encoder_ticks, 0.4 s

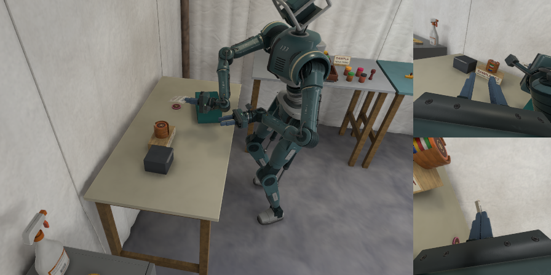R joints 77 -6 -123 70 6 -102 35, 595 -22 177, 91 -41 -1, 1 0 100, 0. L joints 17 46 -69 122 -57 -71 97, 445 172 154, 100 3 -6, 3 -100 3, 30. Torso joints 454. Base. Camera 784 1350 1011, -17 -77 -62, -98 20 3
2919,1979,648,2845,2115,885,2446,0,2244,2575,1261,3442,1403,1238,3150,30,454,0,0,2048

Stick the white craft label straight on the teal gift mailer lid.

2919,1978,648,2844,2115,885,2445,0,2244,2576,1261,3442,1403,1239,3151,30,454,-47,-56,1952
